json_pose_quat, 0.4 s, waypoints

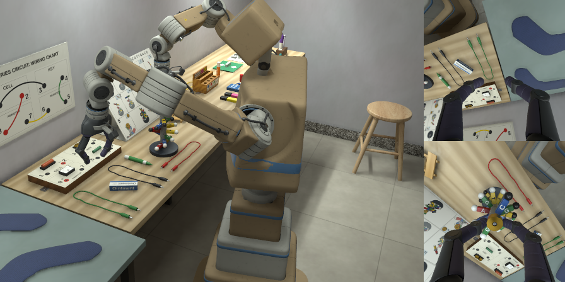R 408 -176 203, 0 0 -100, -51 86 0, 23, tips 0 -19 145, 0 20 146. L 467 298 241, 18 -10 -98, 49 87 0, 38, tips 0 28 146, 0 -27 147. Base. Camera -48 1312 910, 15 -86 -49, -98 -19 3
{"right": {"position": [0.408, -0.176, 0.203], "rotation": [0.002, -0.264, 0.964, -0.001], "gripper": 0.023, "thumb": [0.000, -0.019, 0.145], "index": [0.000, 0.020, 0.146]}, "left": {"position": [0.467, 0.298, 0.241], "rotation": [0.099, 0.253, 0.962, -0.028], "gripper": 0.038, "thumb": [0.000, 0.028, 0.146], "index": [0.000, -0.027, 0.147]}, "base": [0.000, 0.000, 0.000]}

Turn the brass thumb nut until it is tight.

{"right": {"position": [0.408, -0.176, 0.198], "rotation": [0.001, -0.182, 0.983, -0.001], "gripper": 0.008, "thumb": [0.000, 0.004, 0.135], "index": [0.000, -0.015, 0.129]}, "left": {"thumb": [0.000, 0.027, 0.146], "index": [0.000, -0.028, 0.147]}}
